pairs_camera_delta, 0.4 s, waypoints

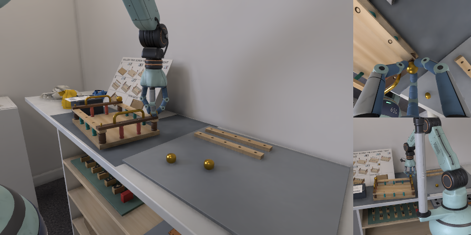R -81 -23 721, -3 95 30, 85 18 -50, 20, tips 0 -17 146, 17 4 145, -14 12 146. Base. Camera 284, 3 -95 -30

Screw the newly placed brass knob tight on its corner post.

position x=+1 y=+2 z=+0 rotation rx=-0.5 ry=+15.8 rz=+5.0 grip=-15 thumb thumb_x=+1 thumb_y=+21 thumb_z=-12 index index_x=-33 index_y=+1 index_z=-18 middle middle_x=+20 middle_y=-29 middle_z=-20 | base forward=+0 left=+0 turn_left=+0.0
